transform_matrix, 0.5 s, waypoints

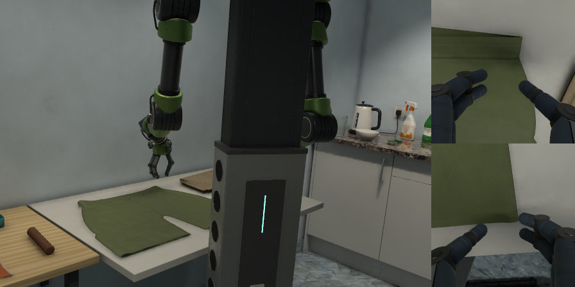R 262 -136 88, 0 0 -100, 47 -88 0, 42, tips 0 -30 146, 12 29 147, -12 29 147. L 553 150 88, 0 0 -100, 47 -88 0, 42, tips 0 30 145, 12 -29 147, -12 -29 147. Base. Camera -1245 525 605, 93 -32 -20, -31 -95 6
right matrix: 0.885 0.466 0.002 0.262 0.466 -0.885 0.003 -0.136 0.004 -0.002 -1.000 0.088; gripper: 0.042; thumb: 0.000 -0.030 0.146; index: 0.012 0.029 0.147; middle: -0.012 0.029 0.147
left matrix: 0.882 0.472 -0.002 0.553 0.472 -0.882 -0.001 0.150 -0.002 0.000 -1.000 0.088; gripper: 0.042; thumb: 0.000 0.030 0.145; index: 0.012 -0.029 0.147; middle: -0.012 -0.029 0.147
base: 0.000 0.000 0.000

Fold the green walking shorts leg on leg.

right matrix: 0.881 0.473 0.000 0.266 0.473 -0.881 0.003 -0.145 0.001 -0.002 -1.000 0.046; thumb: 0.000 -0.030 0.145; index: 0.012 0.029 0.146; middle: -0.012 0.029 0.146
left matrix: 0.882 0.472 0.002 0.587 0.472 -0.882 -0.001 0.157 0.001 0.002 -1.000 0.046; index: 0.012 -0.030 0.147; middle: -0.012 -0.030 0.147
